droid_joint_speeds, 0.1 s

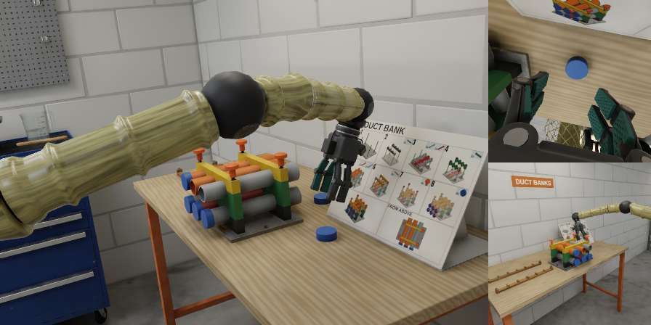R joints 113 45 40 49 139 96 36, 844 -591 125, -27 28 -92, -69 -73 -2, 74. Torso joints 566. Base. Camera -253 -975 526, 84 48 -25, 47 -88 -10

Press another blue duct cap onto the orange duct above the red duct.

[-0.25, 0.03, 0.02, -0.12, 0.19, 0.00, 0.22, 0.34, 0.000, 0.000, 0.000, 0.00]
